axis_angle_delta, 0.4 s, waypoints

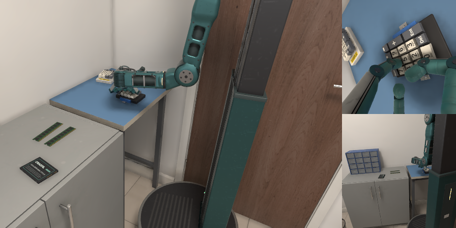R 409 -183 46, 15 -57 -80, -19 78 -59, 11, tips 0 -2 153, 17 10 112, -17 10 112. Base. Camera 43 939 632, 10 -85 -52, -98 -17 9

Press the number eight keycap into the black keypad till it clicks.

position: 0.0 -0.2 -0.6; rotation: 0.86 0.51 0.06 1.6; gripper: 1.3; thumb: 0.0 0.6 -0.2; index: 0.0 0.0 0.0; middle: 0.0 0.0 0.0
base: 0.0 0.0 0.0
